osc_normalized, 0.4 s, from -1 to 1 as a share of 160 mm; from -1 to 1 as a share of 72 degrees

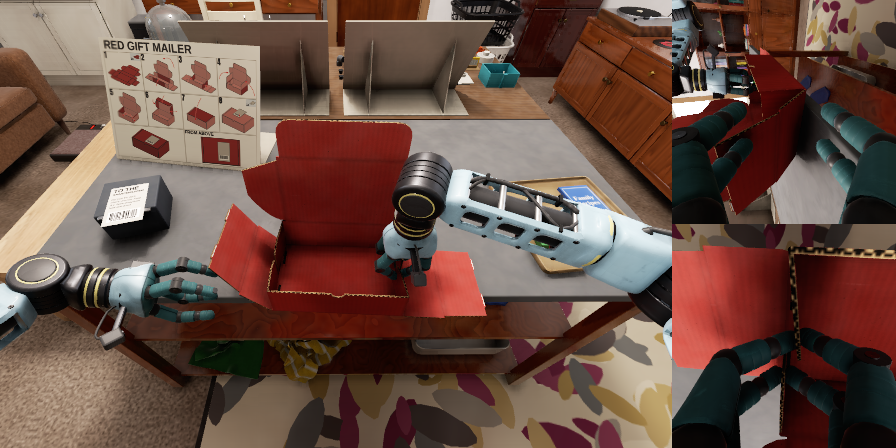R 449 -123 829, 11 -6 -99, -1 100 -6, 0, tips 18 5 124, 19 18 128, -19 6 125, -19 -7 125. L 378 214 851, 11 -94 -32, -4 32 -95, 62, tips 19 39 131, 19 -39 131, -19 -37 131, -19 39 131. Base. Head 0 49. Camera 129 2 1311, 66 0 -75, 0 -100 0

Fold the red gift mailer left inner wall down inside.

[0.000, 0.000, 0.000, 0.000, 0.000, 0.000, 1.00, 0.000, 0.000, 0.000, 0.000, 0.000, 0.000, 0.000, 0.000, 0.000, 0.000, 0.000, 0.000, 0.026, -0.452, 0.108, 0.112, 0.002, -0.089, -0.11, 0.000, 0.000, 0.000, 0.000, 0.000, 0.000, 0.000, -0.007, 0.000, 0.000, 0.000, 0.000, 0.000, 0.000, 0.000, 0.000, 0.000]
